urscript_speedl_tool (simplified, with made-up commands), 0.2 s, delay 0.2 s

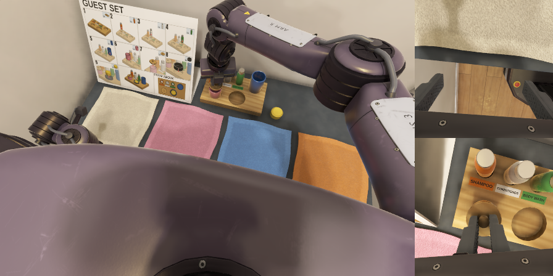R 33 577 459, 0 98 20, 100 -1 7, 14. L -387 635 200, 0 100 0, 97 0 -24, 110. Base. Head 14 68. Camera 1477, 0 93 37, 100 0 0

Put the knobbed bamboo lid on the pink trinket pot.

right: speedl(in_tool([-0.009, -0.004, 0.014, 0.00, 0.00, 0.00]), a=5)
right: rq_move(232)
left: speedl(in_tool([0.000, 0.000, 0.000, 0.00, 0.00, 0.00]), a=5)
left: rq_move(0)
set_base([0.000, 0.000, 0.00])
set_head([0.00, 0.00])
